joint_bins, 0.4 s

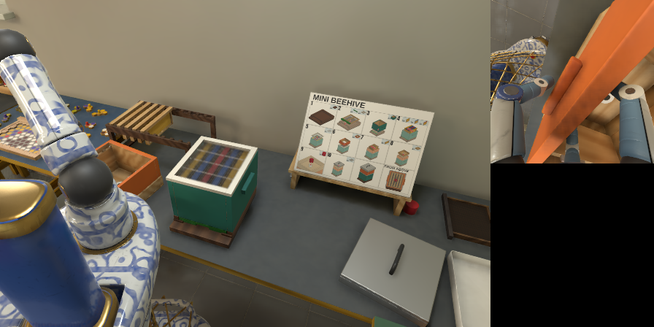R joints -46 40 -17 125 33 19 31, 375 186 94, 0 0 -100, 87 -50 0, 62, tips 0 -39 147, 34 20 147, -34 20 147. Torso joints 584. Base. Camera -487 -352 884, 78 -2 -62, -2 -100 0

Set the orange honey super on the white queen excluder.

115 139 125 130 131 107 136 61 128 137 125 117 121 123 138 122 124 128 128 128 128
